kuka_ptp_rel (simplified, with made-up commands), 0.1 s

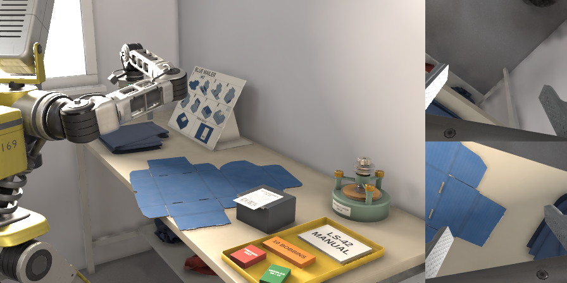R joints 100 19 -83 84 -81 101 -113, 463 -48 194, 0 0 -100, 0 100 0, 110. L joints -15 113 26 108 115 -92 27, 365 379 220, 0 0 -100, 0 100 0, 110. Torso joints 337. Base. Camera -783 -1106 612, 82 49 -31, 52 -86 0

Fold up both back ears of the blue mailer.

R: PTP_REL {A1 0.03, A2 0.09, A3 0.03, A4 0.14, A5 0.02, A6 0.02, A7 0.05}
L: PTP_REL {A1 0.15, A2 -0.10, A3 -0.03, A4 0.10, A5 -0.04, A6 -0.08, A7 0.05}
SET_base({forward 0.4, left 0.0, turn_left -2.85})
